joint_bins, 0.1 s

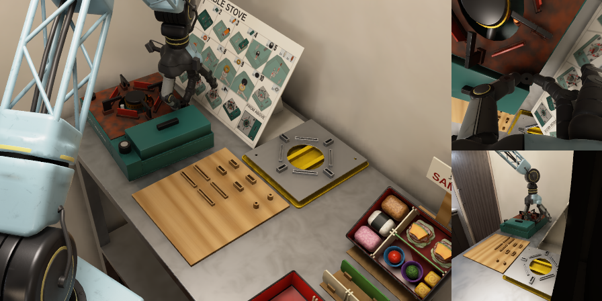R joints -23 50 -2 84 2 46 22, 774 284 95, 0 -1 -100, 100 -1 0, 22, tips 0 -24 175, 30 109 169, 0 21 177, -30 109 169. Torso joints 589. Camera -116 -457 969, 61 41 -68, 56 -83 1

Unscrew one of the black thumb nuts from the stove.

124 128 122 128 135 128 149 37 128 128 128 128 128 128 128 129 128 128 128 128 128
